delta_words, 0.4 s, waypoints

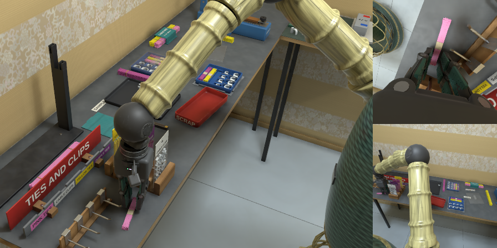R -69 811 764, 0 100 0, -98 0 18, 22. Base. Camera 841, 5 60 80, 100 -8 0

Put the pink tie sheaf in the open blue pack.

R down 10 near 1 tipaway 0
